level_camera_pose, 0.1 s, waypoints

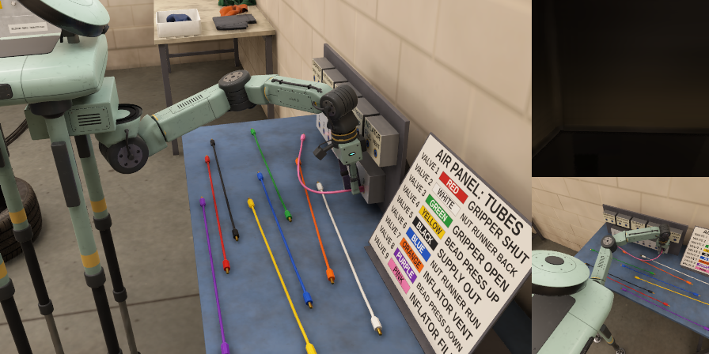R 204 726 1239, 19 98 4, 20 0 -98, 14. Base. Camera 800, -2 49 87, 100 4 0
R551682560519598504520500402014 B500500500

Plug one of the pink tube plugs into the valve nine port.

R551682560518598503519500402028
